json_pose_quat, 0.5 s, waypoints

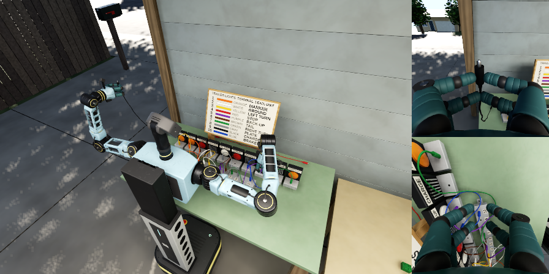R 323 -423 196, 1 0 -100, -98 18 -1, 19, tips 19 -18 131, 19 18 131, -19 18 131, -19 -17 131. L 285 473 559, 99 0 -16, 0 -100 0, 9, tips 18 11 109, 19 -13 108, -19 -6 110, -19 6 110. Base. Camera -473 -589 1154, 63 41 -66, 48 -87 -9
{"right": {"position": [0.323, -0.423, 0.196], "rotation": [0.002, -0.639, 0.769, -0.002], "gripper": 0.019, "thumb": [0.019, -0.018, 0.131], "index": [0.019, 0.018, 0.131], "middle": [-0.019, 0.018, 0.131], "ring": [-0.019, -0.017, 0.131]}, "left": {"position": [0.285, 0.473, 0.559], "rotation": [0.001, -0.761, -0.002, -0.649], "gripper": 0.009, "thumb": [0.018, 0.011, 0.109], "index": [0.019, -0.013, 0.108], "middle": [-0.019, -0.006, 0.110], "ring": [-0.019, 0.006, 0.110]}, "base": [0.000, 0.000, 0.000]}

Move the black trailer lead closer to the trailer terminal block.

{"right": {"gripper": 0.020, "index": [0.019, 0.017, 0.131], "ring": [-0.019, -0.018, 0.131]}, "left": {"position": [0.263, 0.465, 0.559], "rotation": [-0.005, -0.767, 0.005, -0.641], "gripper": 0.000, "thumb": [0.018, 0.009, 0.108], "index": [0.019, -0.010, 0.106], "middle": [-0.019, -0.001, 0.106], "ring": [-0.019, 0.001, 0.106]}}
